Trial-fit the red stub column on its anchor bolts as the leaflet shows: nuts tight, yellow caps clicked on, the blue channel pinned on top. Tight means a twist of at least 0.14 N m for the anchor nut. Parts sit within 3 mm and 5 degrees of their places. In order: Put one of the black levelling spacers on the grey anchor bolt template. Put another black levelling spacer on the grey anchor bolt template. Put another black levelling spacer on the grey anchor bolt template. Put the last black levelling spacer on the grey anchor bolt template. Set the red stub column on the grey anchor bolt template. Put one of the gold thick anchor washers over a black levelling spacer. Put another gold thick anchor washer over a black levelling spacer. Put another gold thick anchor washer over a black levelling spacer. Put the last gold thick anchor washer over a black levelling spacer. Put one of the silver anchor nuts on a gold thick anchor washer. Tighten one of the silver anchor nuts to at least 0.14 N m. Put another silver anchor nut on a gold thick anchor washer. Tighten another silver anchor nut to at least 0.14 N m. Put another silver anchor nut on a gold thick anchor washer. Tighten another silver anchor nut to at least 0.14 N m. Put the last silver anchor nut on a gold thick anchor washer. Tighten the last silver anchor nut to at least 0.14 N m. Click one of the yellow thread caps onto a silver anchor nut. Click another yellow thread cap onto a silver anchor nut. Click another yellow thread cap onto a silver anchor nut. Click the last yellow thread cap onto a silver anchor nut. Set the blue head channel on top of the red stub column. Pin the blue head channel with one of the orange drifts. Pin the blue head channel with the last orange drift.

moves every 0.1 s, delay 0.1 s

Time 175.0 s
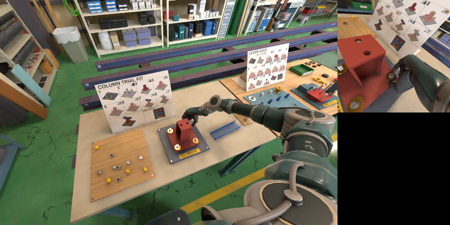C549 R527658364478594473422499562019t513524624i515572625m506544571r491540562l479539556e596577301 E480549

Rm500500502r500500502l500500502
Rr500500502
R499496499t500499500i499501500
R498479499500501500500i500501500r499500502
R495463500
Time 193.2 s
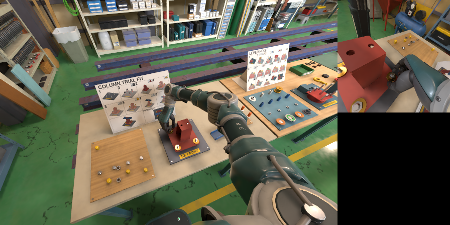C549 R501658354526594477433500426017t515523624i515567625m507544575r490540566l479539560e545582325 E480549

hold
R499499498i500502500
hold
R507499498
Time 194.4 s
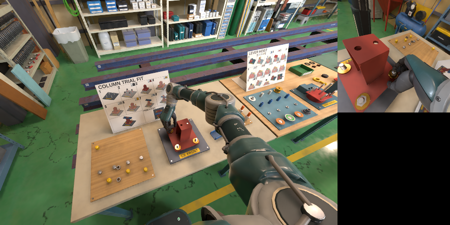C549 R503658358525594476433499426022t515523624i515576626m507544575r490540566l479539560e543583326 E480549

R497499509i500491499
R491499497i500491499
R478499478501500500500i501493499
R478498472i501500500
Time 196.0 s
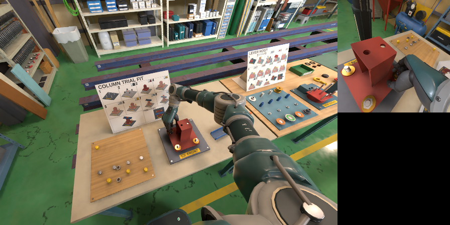C549 R507658355525594477433499426017t517525625i515570626m507544575r490540566l479539560e551582324 E480549

R488499504t499499500
R487499507
R490499511i498498499
R493499513i498494498
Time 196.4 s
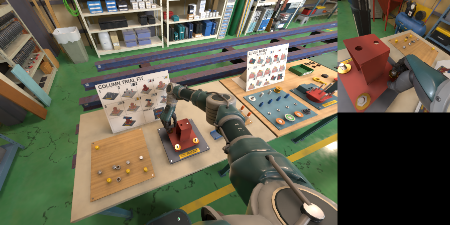C549 R503658358525594477433499426022t515524625i516577627m507544575r490540566l479539560e544583326 E480549

R497499510i499491498
R491499497i501491499
R478498478e510498501
R477498471i501500501
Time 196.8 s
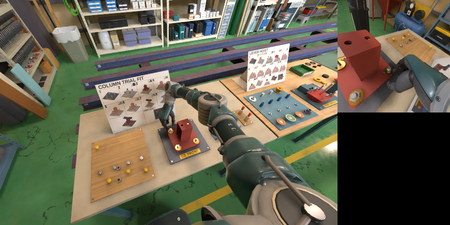C549 R499658359525594477433500426018t515524625i515568625m507544575r490540566l479539560e537583325 E480549

R491498480i500502501
R504500489i500502500
R510500493
R511500490t504501500i500501500
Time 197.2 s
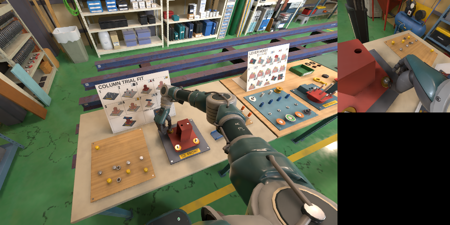C549 R496657352525594478433500426019t510522624i515569625m507544575r490540566l479539560e545582325 E480549

R510501486t507502500
R507501484t509505500
R503500486t509509500
R508499499t505509499
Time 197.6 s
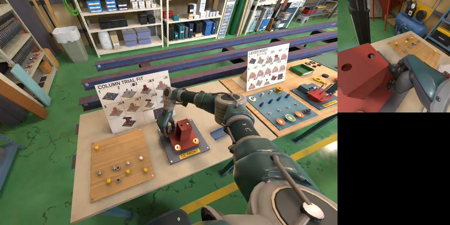C549 R500658348525594477433500426023t516520625i515570626m507544575r490540566l479539560e551582324 E480549

R521500519t500503500
R523500525t497499500
R508500516
R494499506
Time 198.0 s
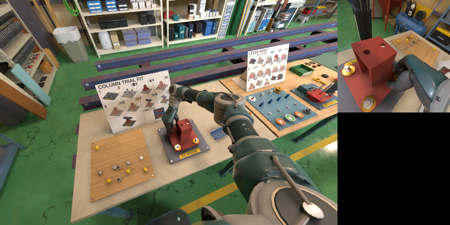C549 R507658355525594477433500426018t517525624i515570626m507544575r490540566l479539560e551582324 E480549

R488498503t499499500
R487498507
R489499512i498497499
R493499513
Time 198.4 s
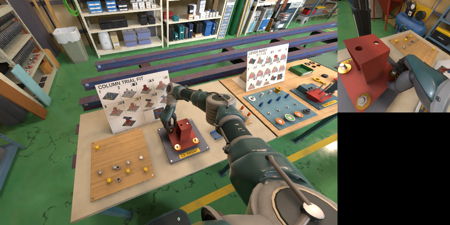C549 R503658358525594477433499426022t515523624i516577626m507544575r490540566l479539560e544583326 E480549

R497499509i499491499
R491499497i501491499
R478498478e510498501
R477498471i501500500e516498501
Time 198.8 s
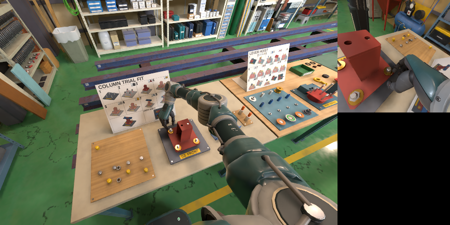C549 R499658359525594477433500426018t515523624i515568625m507544575r490540566l479539560e537583325 E480549

R491498479i500502500e514499500
R504500489i500503500
R511500493
R511501491
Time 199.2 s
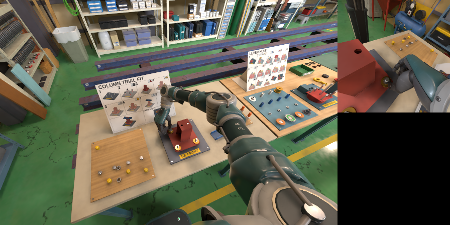C549 R496657352525594478433500426020t510522624i515570625m507544575r490540566l479539560e545582325 E480549

R509501486t507503500
R506500492t508505500
R505500508t508510499
R502499515t505509499
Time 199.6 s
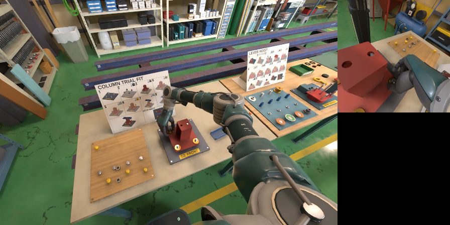C549 R500658350525594477433500426022t516520625i515570625m507544575r490540566l479539560e550582325 E480549

R500500509t501503500
Rt498499500
R501499498t497497500
Rt497498500
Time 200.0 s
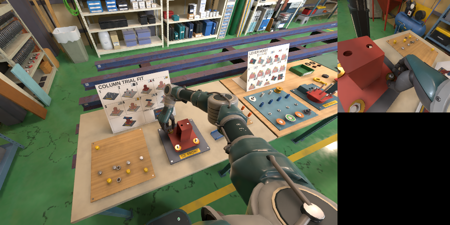C549 R501658354525594477433500426017t517525624i515570625m507544575r490540566l479539560e546583325 E480549

hold
R506499499
R517499501
R516500501
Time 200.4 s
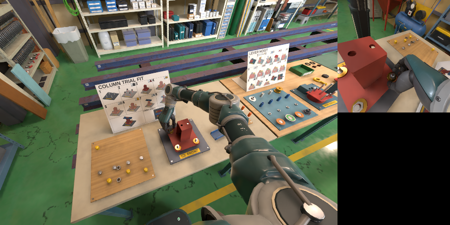C549 R503658354525594477433500426019t515524624i515571625m507544575r490540566l479539560e547583325 E480549

R502500502
R491499504i500498500
R488499507
R490499511i499496500
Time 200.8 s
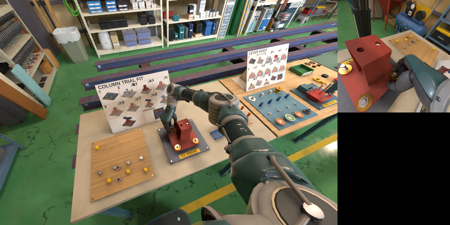C549 R503658356525594477433500426021t515523624i516574626m507544575r490540566l479539560e546583325 E480549

R495499514
R493499503i500492499
R483499482i500492499e508499502
R483498473i500497499e520498500
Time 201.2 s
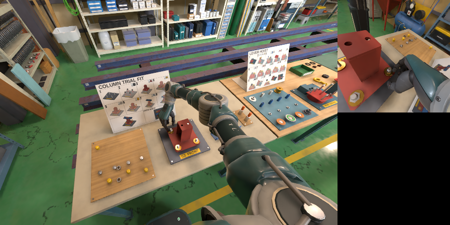C549 R500658358525594477433500426018t515523624i515569625m507544575r490540566l479539560e538583325 E480549

R495498480i500501500e516499500
R506499489i500502500
R509500490
R507500487t503503500
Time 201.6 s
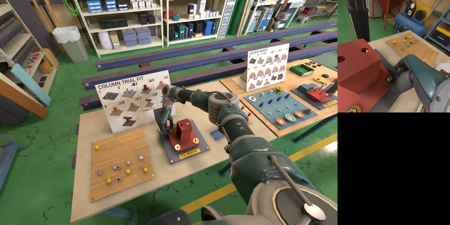C549 R499657352525594477433500426021t513521624i515569625m507544575r490540566l479539560e546582325 E480549

R503499484t504504500i500501500
R506499492t503506500
R516499513
R518500524t500501500
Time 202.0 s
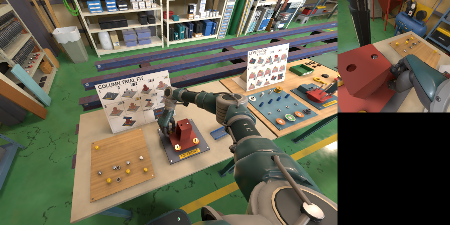C549 R502657349525594477433500426018t516524625i515570625m507544575r490540566l479539560e552582325 E480549

R504500516t499499500
R492499507
R489499507t499499500
R490499510
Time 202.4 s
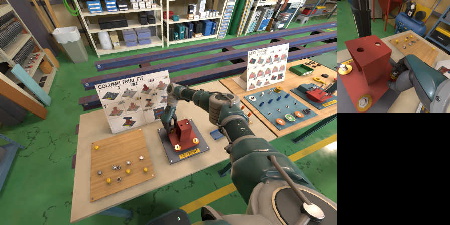C549 R504658356525594476433499426020t516524625i516574626m507544575r490540566l479539560e546583325 E480549

R493499514i499495500
R493499506i500493500
R484499485i500492499
R482499473i500497500e518498500
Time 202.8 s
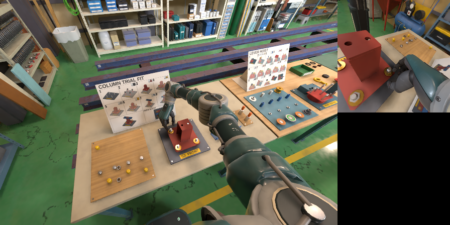C549 R500658359525594477433500426019t515523625i515570626m507544575r490540566l479539560e538583325 E480549

R494498479i500501500
R506498489
R509500490
R508500492
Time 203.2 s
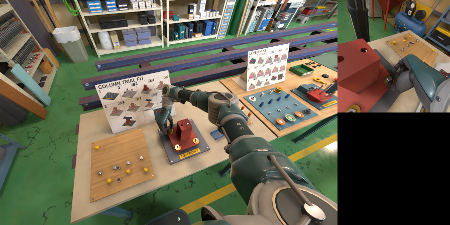C549 R498657352525594478433500426021t512521625i515570626m507544575r490540566l479539560e546582325 E480549

R506500501t505504500
R503499508499495500500t504505499
R500498506499482500500t501502500
R498498500500472500500t499500500
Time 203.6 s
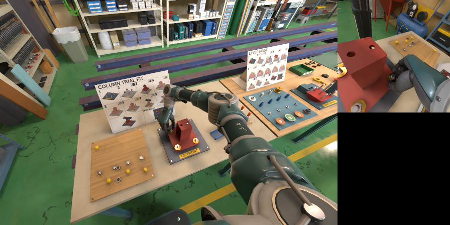C549 R501658354527594478438499422018t516524624i515570626m507544575r490540566l479539560e545582325 E480549

R498499497501468500500
R499500496500467500500e473496501
R500500496500467499500e477495501
R499500497500472499500e484497499
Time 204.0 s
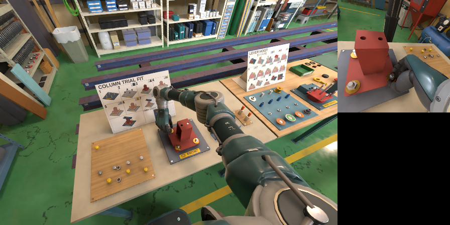C549 R501658354533594493481499402018t515524624i515570626m507544575r490540566l479539560e535581326 E480549

R499502497500485500500
hold
hold
R500500498
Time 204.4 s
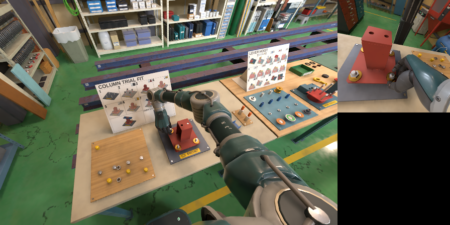C549 R501658354534594500500499400018t515524624i515570626m507544575r490540566l479539560e531581326 E480549

hold
hold
Rt500505500i500495500
Rt500510500i501489500
Rt500504499i500496499
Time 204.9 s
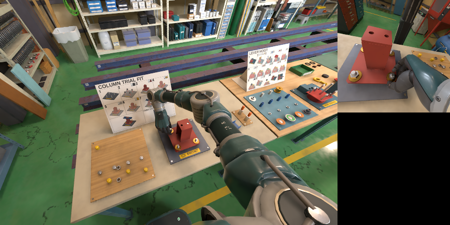C549 R501658354534594500500499400017t515525625i515569626m507544575r490540566l479539560e531581326 E480549

Rt501514496i502486496m500499498r500501498l500501498
Rt502524491i504477490m500500497r500500497l500500497
Rt502524491i504476490m500500497
R499499499500504500500t501516496i502484495m500500497r500500497l501500497
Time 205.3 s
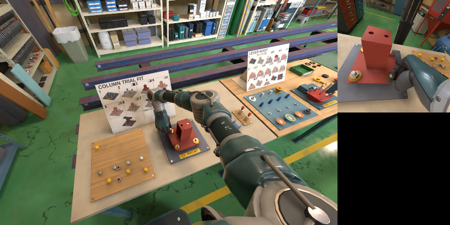C549 R501658354534594499500499400007t515531624i516563625m507544573r490540564l479539558e531581326 E480549

R499499499501515500500m500500497r500500497
R499499500501525499500t502518494i503481493m500500497l501501498
R500500500500529499500t502516495i502483494m500500497r500500497l500500498
R500500500500530500500t503517495i502482494m500500497l500500498
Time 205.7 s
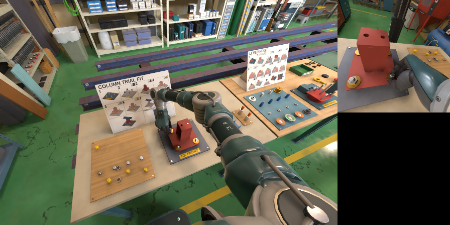C549 R501658354534594493480500402006t514532624i516563625m507544569r491540561l479540555e533582326 E480549

R500500500500530501500t503518494i502481493m500500497r499501497l500500498e521501499
R501500500500530500500t505522492i504478491m500500497l500501498
R502500500500530500500t506525490i505475489m500500497
R502500499500530500500t507528488i504472487r500501499l500501499
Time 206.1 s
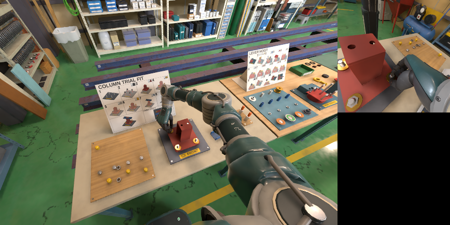C549 R501658354528594479440500420006t511532624i517562625m507544565r490540558l479540553e542583326 E480549

R502500499500530500500t509531487i505469485m500501498l500501499
R503500498500525500500t508532485i506470485r500501499e530500494
R503500496500514500500t509530486i506472486r500502499
R502501496t509528487
